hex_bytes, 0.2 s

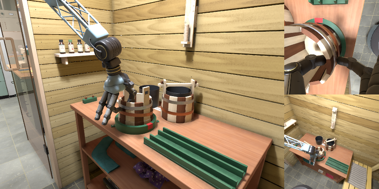R -83 304 728, 18 97 17, -71 25 -66, 24, tips 0 -25 158, 30 125 157, 0 23 160, -30 124 157. Camera 1191, 0 31 95, 100 0 0

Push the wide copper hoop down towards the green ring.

7FD812840800800800D6F800800800800800800800800800800800800
